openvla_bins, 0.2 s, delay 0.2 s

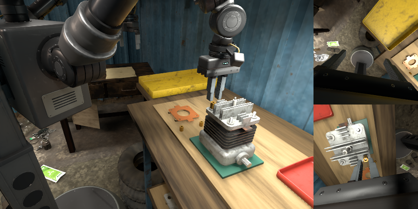R 175 -27 556, 1 88 48, -94 18 -31, 19. L -148 -321 991, 0 88 48, 80 29 -53, 110. Camera 1297, 0 -88 -48

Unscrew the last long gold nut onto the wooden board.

128 128 128 128 200 168 44 128 128 128 128 128 128 255
